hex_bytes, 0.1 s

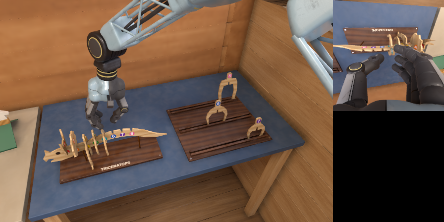R -214 568 578, -18 98 -4, -95 -18 -24, 28, tips 0 -24 176, 30 22 178, 0 28 179, -30 22 178. Camera 778, 0 68 73, 100 1 0

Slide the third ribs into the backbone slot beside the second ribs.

7B86F57D681A7E98DECFA80080080080080F7FF8007F4805800800800
